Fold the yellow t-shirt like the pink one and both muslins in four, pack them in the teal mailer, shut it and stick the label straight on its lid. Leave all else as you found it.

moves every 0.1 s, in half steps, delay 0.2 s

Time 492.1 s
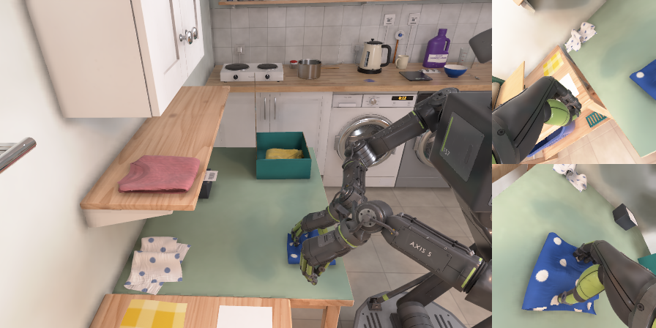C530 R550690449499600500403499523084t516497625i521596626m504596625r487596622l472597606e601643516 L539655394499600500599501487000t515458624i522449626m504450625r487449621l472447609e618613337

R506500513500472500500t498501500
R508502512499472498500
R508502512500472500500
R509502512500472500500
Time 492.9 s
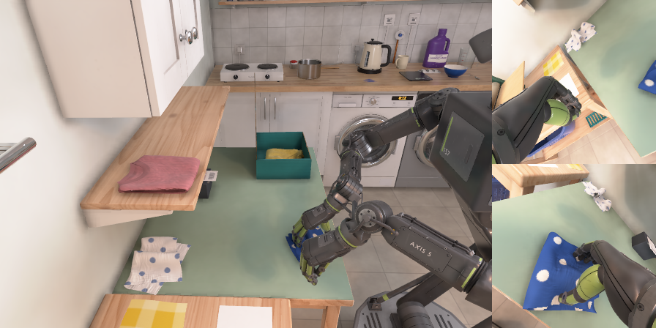C530 R552691453500600500402500482083t514498624i521596626m504597625r487596622l472597606e602640531 L539655394499600500599501487000t515458624i522449626m504450625r487449621l472447609e618613337

R511500511499472498500t501500501
R509502512499472498500
R511502511499472498500m500498501
R512502513499472498500
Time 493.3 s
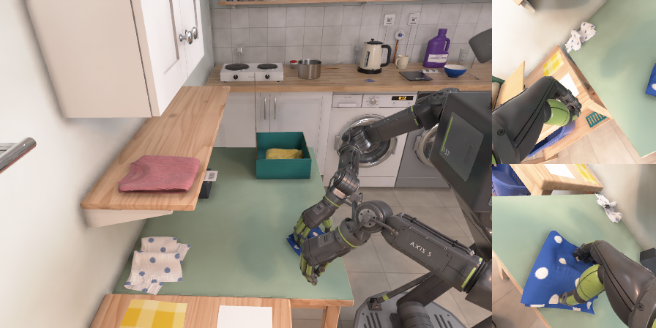C530 R554691456500600500408500461084t514497624i521596625m504597625r487596622l472597606e603638537 L539655394499600500599501487000t515458624i522449626m504450625r487449621l472447609e618613337

R512502513499474498500
R512502513499474498500m500499500r500497500l500497501
R514504515499472498500t500505501i500497501m500498500r500495500l501496502
R519504516501472498500t500509501i500495501m500497500
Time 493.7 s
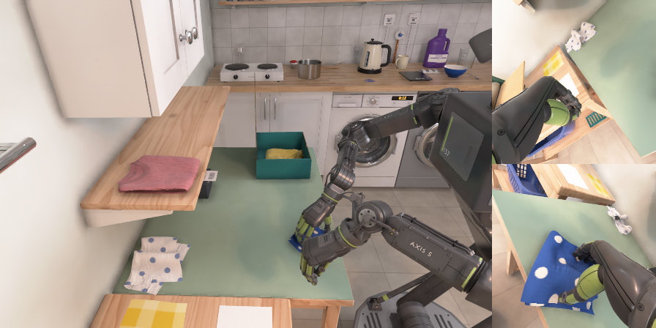C530 R556691458500600500417500444084t515498625i521596625m504597626r487596622l472597606e604636543 L539655394499600500599501487000t515458624i522449626m504450625r487449621l472447609e618613337

R519502516501472498500t500509501
R519502518500472500500i500496500
R517504518500472500500t500501500i500498500r500499500l500499501
R517504518499472498500t499498499r500498500
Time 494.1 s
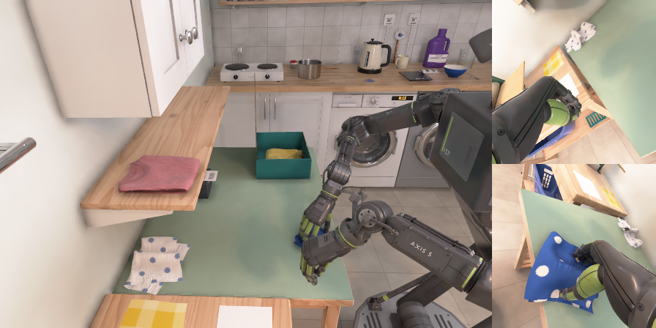C530 R559691461500600500431500427072t516507626i521592626m504595625r487592622l473593608e605632548 L539655394499600500599501487000t515458624i522449626m504450625r487449621l472447609e618613337

R517502518499472498500t499496499i500501500l500498501
R517502518500472500500t499496499m500499500r500498500
R517502516500472500500i500500499m500498500r500498500l500499500
R514502513502480499500t500497500
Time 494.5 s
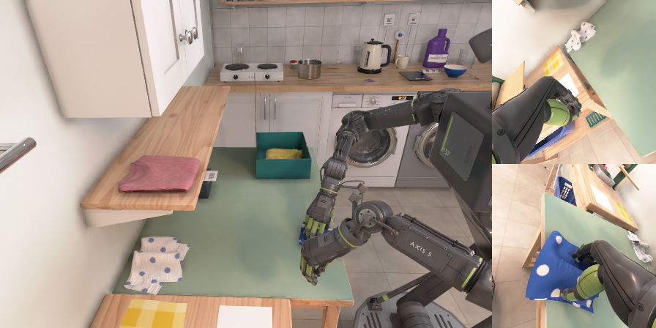C530 R563691464500600500448500415073t515506625i521592626m504595625r487590622l473590609e606628553 L539655394499600500599501487000t515458624i522449626m504450625r487449621l472447609e618613337

R508502508502490499500t500498500r500498500
Rm501498500l500499500
hold
hold
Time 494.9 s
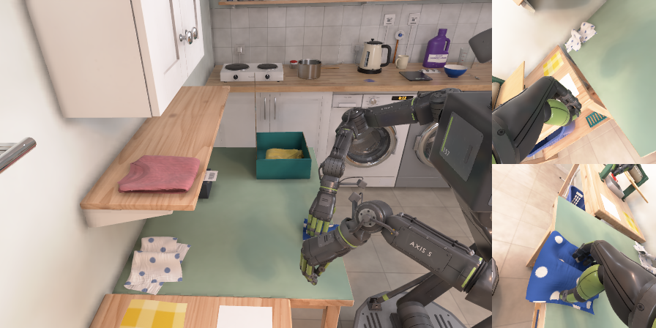C530 R564691466500600500459500409075t515503625i521591625m503594625r487588622l473589609e606626555 L539655394499600500599501487000t515458624i522449626m504450625r487449621l472447609e618613337

R502484501499502498500
R502470501499504498500
R502460499500506500500t500495499i500505500m500503500r500509500l499508497
R502460499500504500500
R502474499t500496500
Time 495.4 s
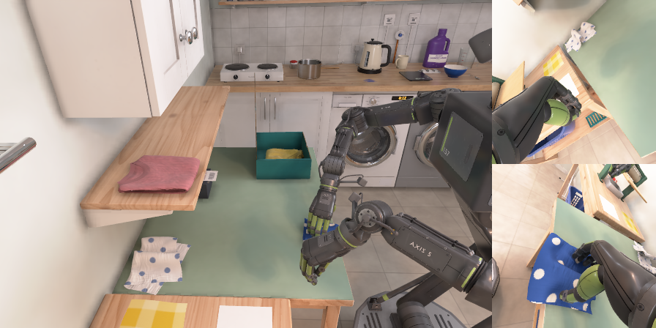C530 R565688466501600500458500409074t515503625i521591625m504593625r487587622l473588609e606625556 L539655394499600500599501487000t515458624i522449626m504450625r487449621l472447609e618613337

hold
hold
hold
R508488500499514502500t500505500i500494500m500494500r500495500l501491503
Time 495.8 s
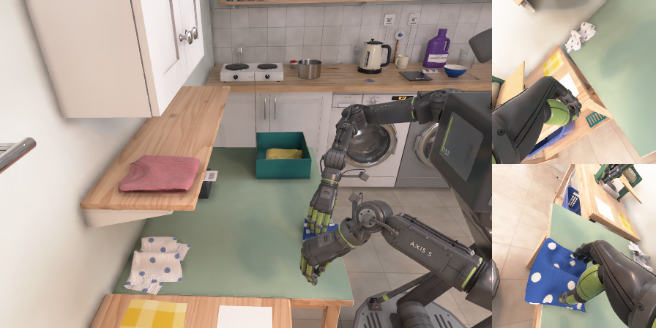C530 R565683466501600500456501410083t515498624i521596625m504596625r487596622l472596606e605623556 L539655394499600500599501487000t515458624i522449626m504450625r487449621l472447609e618613337

R514478496500528506500t500511500i500488500m500489500r500489500
R517474495500532506500t500505500i500499500m500499500r500494500l500495502
R517476495500532506500t501510500i500495500m500497500r500495500l500498501
R517482495498532509500t500503500m500496500
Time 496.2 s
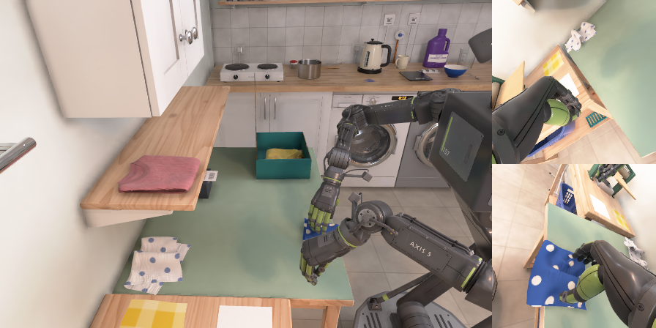C530 R566681465499600500447499415072t515503625i521589625m504590625r487590622l473589608e606624557 L539655394499600500599501487000t515458624i522449626m504450625r487449621l472447609e618613337

R517488495497532511500t500502500m500495500
R517494495497530511500t500509499i500495500m500497500
R519496495497530511500t501522497i500489499m500495499
R521498494495530514500t500498500i500501500m500499500
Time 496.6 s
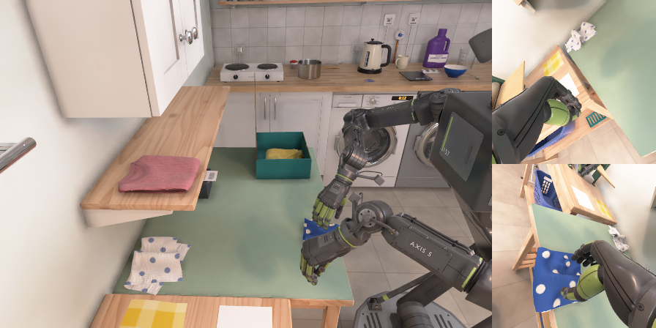C530 R569677464492600500429494430061t515509625i521585625m504585625r487586622l473587609e609628556 L539655394499600500599501487000t515458624i522449626m504450625r487449621l472447609e618613337

R521498494495530514500
R519500495497530511500e503532474
R519500495497530511500
R521500492497528513500
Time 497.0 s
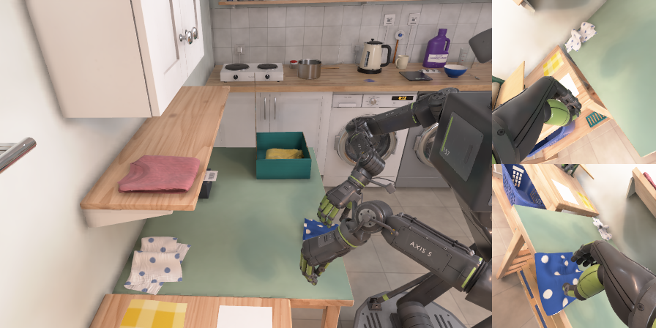C530 R572676462483599499416485449054t515514625i521583625m504583625r487586622l473587609e611637553 L539655394499600500599501487000t515458624i522449626m504450625r487449621l472447609e618613337

R519500495495528514500
R520504497493528514500
R520510497492526517500
R518512497491524519500
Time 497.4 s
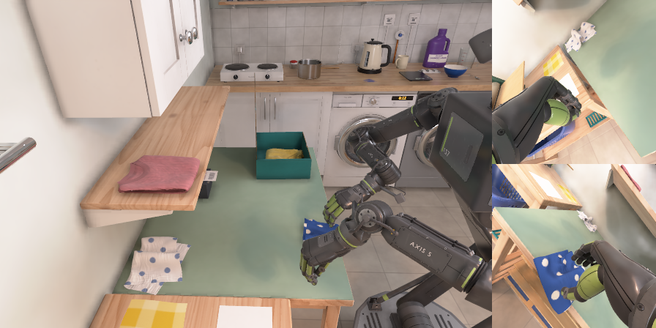C530 R576676461474597500408475469060t515510625i521585625m504584625r487586622l473587609e613644546 L539655394499600500599501487000t515458624i522449626m504450625r487449621l472447609e618613337

R518512497491524519500
R518510497491526519500
R520510497491526519500e520528468
R518510497490524517500e521526470
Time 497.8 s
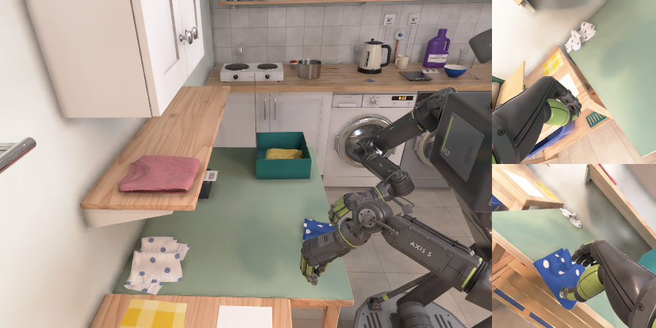C530 R579679460462592500408462489060t515509625i521585625m504584625r487586622l473587609e618653540 L539655394499600500599501487000t515458624i522449626m504450625r487449621l472447609e618613337

R518514497490524517500e535534470
R516528498493520519500e548542472
R514534498495516518500e552538480
R509524502497508511500e532522489
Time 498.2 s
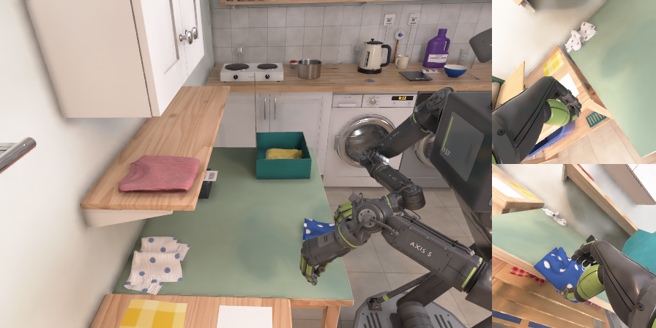C530 R582681459450587501414450510060t515509625i521585625m504584625r487586622l473587609e624660533 L539655394499600500599501487000t515458624i522449626m504450625r487449621l472447609e618613337

hold
R501500502
hold
hold
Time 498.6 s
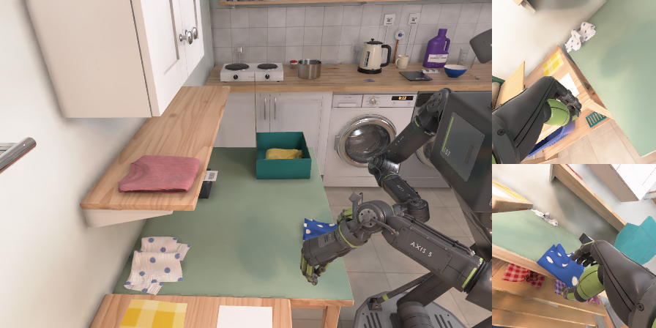C530 R583686459443582502419443518060t515509625i521585625m504584625r487586622l473587609e631665531 L539655394499600500599501487000t515458624i522449626m504450625r487449621l472447609e618614337

hold
R501506502499500504500t500495500i500504500m500505500r500504500l500502500
R499514502500500506500
R499518504500500506500l500502499
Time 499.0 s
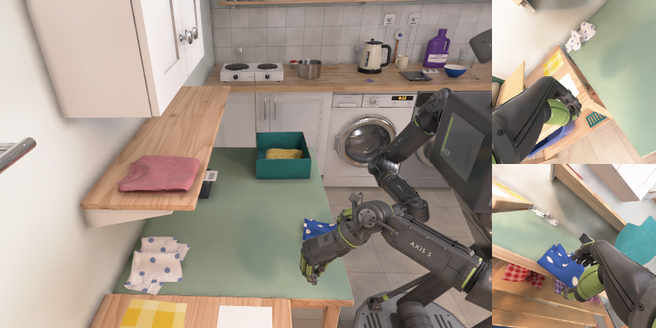C530 R583686458443582502420443518060t515509625i521585625m504584625r487586622l473587609e631665531 L539655394499600500599501487000t515458624i522449626m504450625r487449621l472447609e618613337

R497516505502498506500t500499500l500502499
R495514503502498506500
R491512505
R489510505
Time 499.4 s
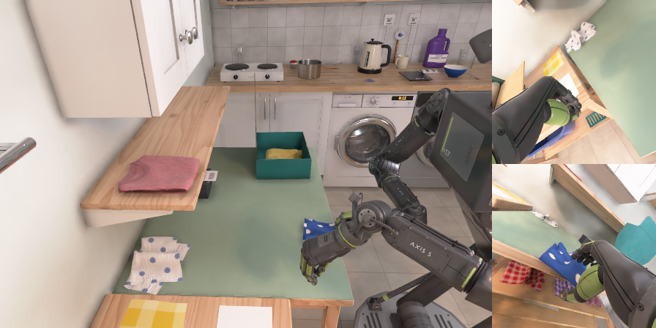C530 R582690459439579502422440517069t515505625i521588625m504589625r487589622l473588610e632665531 L539655394499600500599501487000t515458624i522449626m504450625r487449621l472447609e618613337

R485508506
R485504506
R485500504
R485498504
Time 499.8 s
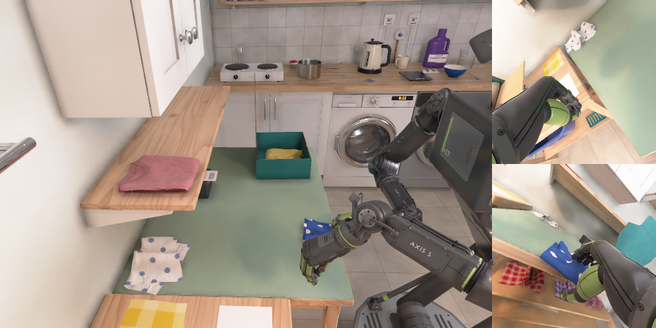C530 R579692460438579502423439516069t515505625i521588625m504589625r487589622l473588610e632665532 L539655394499600500599501487000t515458624i522449626m504450625r487449621l472447609e618613337

R483498505
R483498507
R485498506e488492501
hold
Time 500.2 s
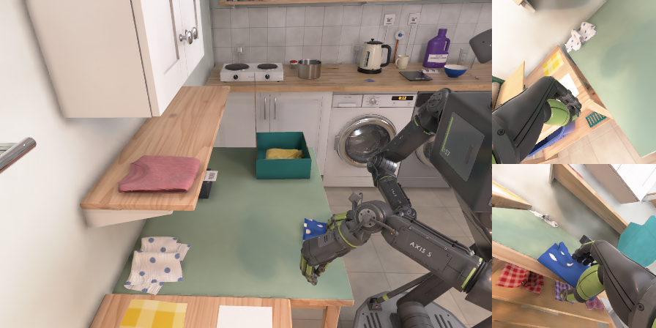C530 R575693460438579502423439516069t515505625i521588625m504589625r487589622l473588610e630664532 L539655394499600500599501487000t515458624i522449626m504450625r487449621l472447609e618613337

R498498501
hold
hold
R504496501t500504500i500495500m500495500r500496500l499498500
R504494501l499498500
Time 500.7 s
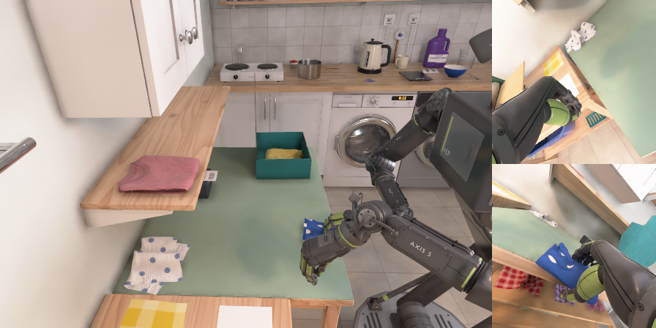C530 R573693460438579502423439516069t515505625i521588625m504589625r487589622l473588610e629663532 L539655394499600500599501487000t515458624i522449626m504450625r487449621l472447609e618613337

R507494502t500504500i500495500m500495500r500496500l499500499
R507494502t500504500i500495500m500495500r500495500l499503498
Ri500495500m500495500r500495500l499503498
R504494501t500504500i500495500m500495500r500495500l499503498
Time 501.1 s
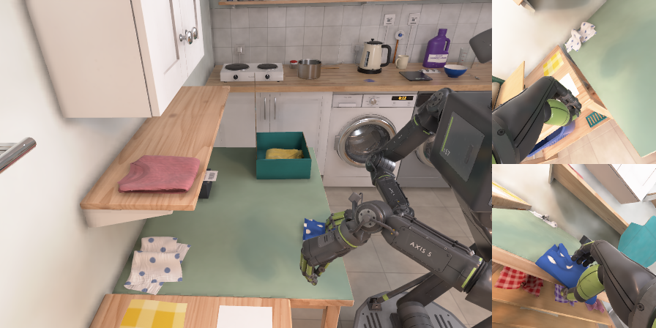C530 R574692460438579502423439516059t515509625i521583625m504583625r487585622l473583611e629663532 L539655394499600500599501487000t515458624i522449626m504450625r487449621l472447609e618613337

R506494500t500504500i500495500m500495500r500495500l499508498
R506494500t500504500i500495500m500495500r500495500
R506494500t500504500i500495500m500495500r500495500
Rt500505500i500495500m500495500r500494500
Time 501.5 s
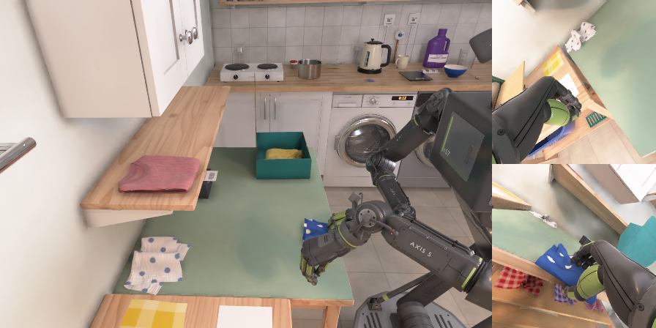C530 R575691460438579502423439516048t515514625i521576625m504576625r488578622l473586610e629663533 L539655394499600500599501487000t515458624i522449626m504450625r487449621l472447609e618613337

R504496501i500495500m499495500r500494500
R504494501t500505500i500495500m499495500r500494500
R506494500t500505500i500495500m500495500r500494500
R506494500t500505500i500495500m500495500r500494500
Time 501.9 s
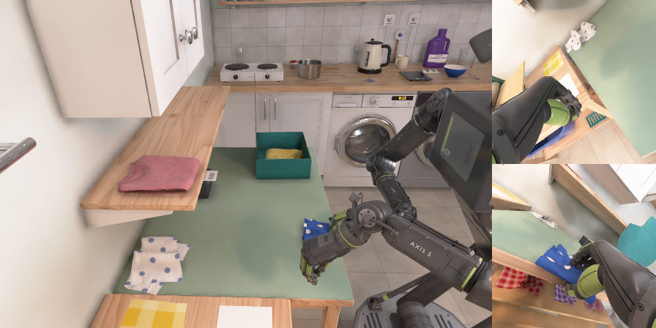C530 R575690460438579502423439516037t515519625i521570625m504570625r488571622l472590609e629663532 L539655394499600500599501487000t515458624i522449626m504450625r487449621l472447609e618613337

R506494500t500505500i500495500m500495500r500494500
R504494501t500505500i500495500m500495500r500494500
R504496501t500505500i500495500m500495500r500494500
Rt500505500i500494500m500495500r500494500
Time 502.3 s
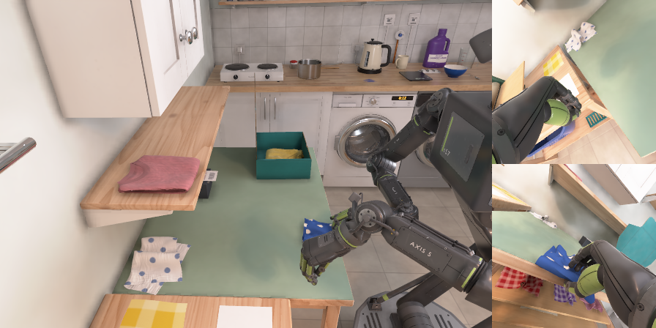C530 R576689460438579502423439516024t515525625i521563626m504564625r488563622l472590609e630663532 L539655394499600500599501487000t515458624i522449626m504450625r487449621l472447609e618613337

Rt500505500i500494500m500495500r500494499
R502498501t500505500i500494500m500495500r500494499
Rt500505500i500494500m500495500r500494500
Rt500505500i500494500m500495500r500495500
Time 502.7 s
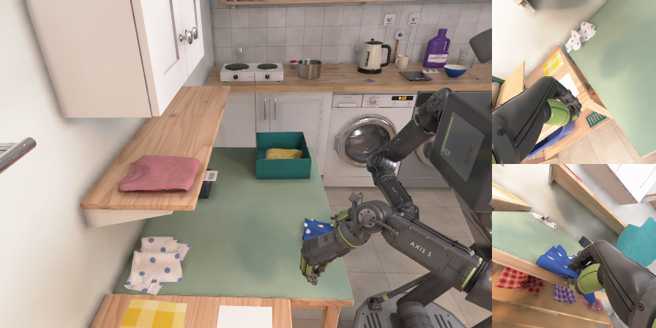C530 R576689460438579502423439516011t515531625i521556626m504557625r488556622l472590609e630663532 L539655394499600500599501487000t515458624i522449626m504450625r487449621l472447609e618613337

R502498501t500506500i500493499m500494500r500495500
Rt500506500m500494500r500496500
Rt500507499m500495499
R502498501t500512496i499494497
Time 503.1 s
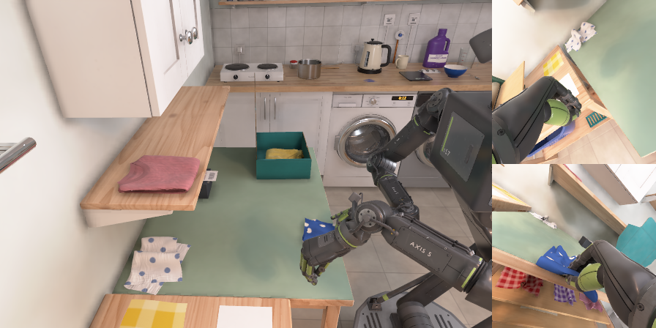C530 R577689460438579502423439516002t515535625i521551626m504551626r488549622l472590609e630664532 L539655394499600500599501487000t515458624i522449626m504450625r487449621l472447609e618613337

Rt502528489i498486494m501492496l501499500
Rt505540480i497479489m502488493
Rt506544477i497477488m502488493l501498501
Rl500497501
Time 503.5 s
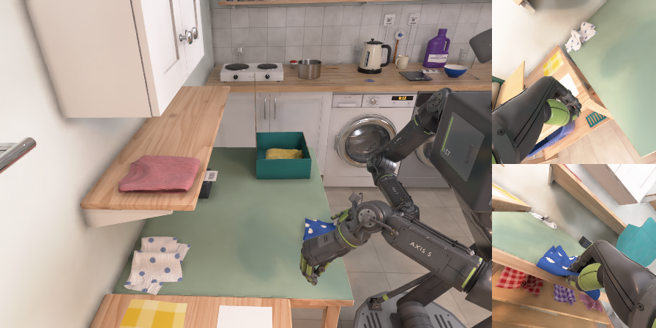C530 R577689460438579502423439516000t515535626i521549625m503549626r487548622l472589609e630664532 L539655394499600500599501487000t515458624i522449626m504450625r487449621l472447609e618613337

hold
Rl500499500
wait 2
R503500503
Rl500499500
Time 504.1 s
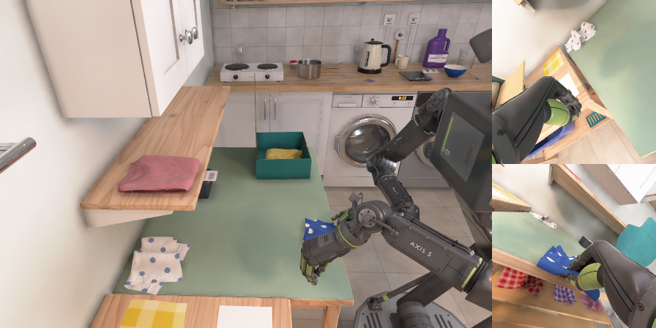C530 R577689460438579502423439516000t515536625i522551626m502549626r488547622l472587610e630664532 L539655394499600500599501487000t515458624i522449626m504450625r487449621l472447609e618613337

hold
hold
R494476502499502496500
R485454504498502492500l500499500e478488502
R481442505499500490500e472482503
